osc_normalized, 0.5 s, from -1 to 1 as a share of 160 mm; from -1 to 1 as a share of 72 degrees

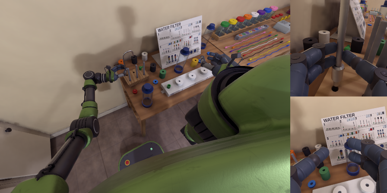R 344 -499 326, 97 -17 -15, -18 -98 -4, 28, tips 0 -23 146, 12 22 147, -12 22 147. L 667 -158 117, 31 -95 -7, -95 -31 0, 5, tips 0 12 145, 12 -9 146, -12 -10 147. Base. Camera 93 -32 695, 45 -23 -87, -45 -89 0

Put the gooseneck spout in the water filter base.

[0.000, 0.000, 0.000, 0.000, 0.000, 0.000, 0.55, 0.000, 0.000, 0.000, 0.000, 0.000, 0.000, 0.000, 0.000, 0.000, -0.275, 0.199, 0.403, 0.060, 0.008, -0.017, 1.00, 0.000, 0.000, 0.000, 0.000, 0.000, 0.000, 0.000, 0.000, 0.000, 0.000, 0.000, 0.000]
